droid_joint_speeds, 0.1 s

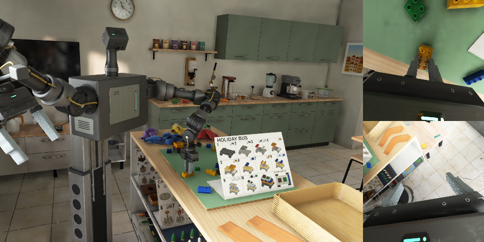R joints -6 122 2 66 -65 54 67, 456 -672 490, 49 27 -83, 40 -91 -6, 110. L joints 83 38 -116 127 -68 -23 59, 365 256 44, 0 0 -100, 90 -44 0, 24. Torso joints 834. Base. Camera 975 -1013 702, -45 85 -26, 88 48 5

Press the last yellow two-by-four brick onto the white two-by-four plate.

[0.01, 0.01, -0.01, -0.01, -0.01, 0.01, -0.01, 0.00, 0.51, 0.03, 0.00, 0.45, -0.16, 0.36, 0.42, 1.00, -0.004, 0.000, 0.000, 0.00]
